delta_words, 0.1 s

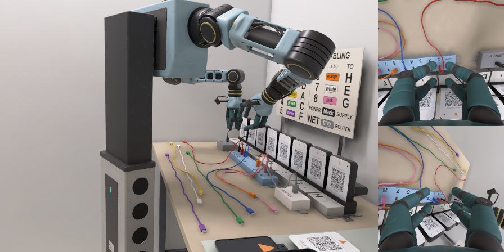R 226 193 1196, -41 71 58, -41 -71 58, 38, tips 19 -27 131, 19 27 131, -19 27 131, -19 -27 131. L 208 251 1403, 1 100 -1, -10 2 100, 15, tips 18 15 131, 19 -15 131, -19 -16 131, -19 16 131. Base. Camera 407, 1 18 98, 100 -3 0

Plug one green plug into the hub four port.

R right 0 tipaway 0 close 1i500500500m500500500r500500500 L left 27 up 4 away 14 tipaway 1 cw 12 tipleft 2 open 1t500500500i500500500m500500500r500500500 B500500500
